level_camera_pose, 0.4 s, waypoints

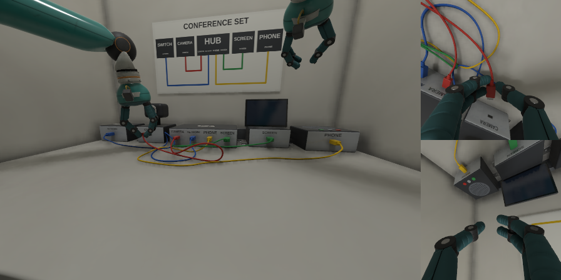R 264 -138 428, 48 63 62, -79 0 61, 20, tips 0 -19 145, 12 18 147, -12 18 147. L -215 71 447, 9 99 14, -96 12 -24, 9, tips 0 15 145, 12 -7 146, -12 -13 146. Base. Head 28 12. Camera 983, 0 21 98, 100 0 0
R566466357548563562421500561020t500500500i500500500m500500500 L446518362509599514404512476009t500500500i500500500m500500500 B500500500 E500500

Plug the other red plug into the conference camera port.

Rt500500499i500500499m500500499 L437522375512598516401510511000t500482492i500513494m500513495
